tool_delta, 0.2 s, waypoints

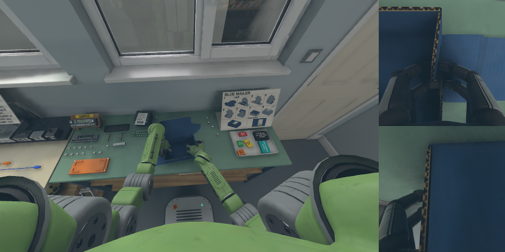R 32 830 403, -16 69 71, -98 -2 -21, 22, tips 18 -16 128, 18 22 129, -18 14 126, -18 -15 128. L -176 855 342, 4 99 -16, -98 1 -19, 0, tips 19 -3 134, 18 -17 137, -18 -7 129, -18 7 129. Base. Camera 859, 0 83 56, 100 0 0

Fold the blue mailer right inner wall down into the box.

R511497509502501498485t500503499i500485495m500495498r500510496 L504503513498501500500t500490493i500510501m500508496r500492496
